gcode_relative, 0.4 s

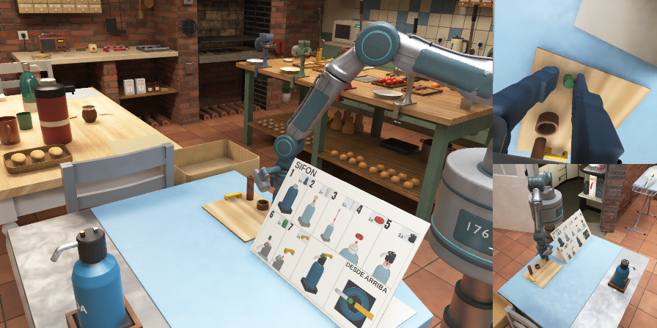R 310 -549 825, 11 -1 -99, 99 -9 11, 26. Base. Camera 1193 139 1496, -67 -63 -40, -70 72 3

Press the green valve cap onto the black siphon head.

G91 G1 X-0.1 Y0.4 Z-1.6 A0.1 B0.1 C0.0 S8.9
